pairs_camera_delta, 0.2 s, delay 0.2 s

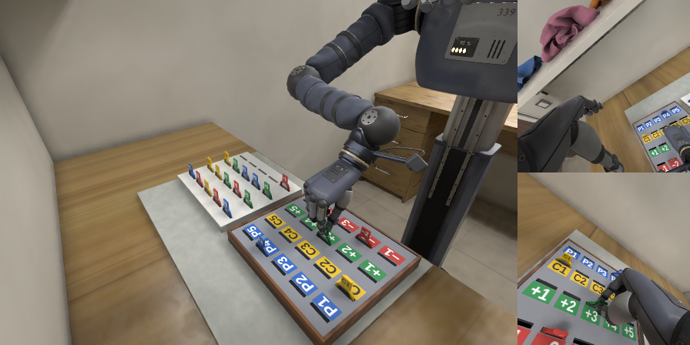R 133 112 551, -3 87 50, -88 22 -42, 0, tips 15 38 124, 16 53 126, 6 44 64, -10 42 57, -22 42 52. L 181 -172 260, 3 85 53, 78 -35 52, 96, tips 15 12 123, 21 -106 124, 4 -106 125, -13 -107 122, -28 -104 102. Base. Camera 1325, -3 -85 -53

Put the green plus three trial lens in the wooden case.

R: position x=+0 y=+2 z=+1 thumb thumb_x=+1 thumb_y=+7 thumb_z=-2 index index_x=+1 index_y=-7 index_z=-3 middle middle_x=+0 middle_y=+0 middle_z=+0 ring ring_x=+0 ring_y=+0 ring_z=+0 little little_x=+0 little_y=+0 little_z=+0 | base forward=+0 left=+0 turn_left=+0.0
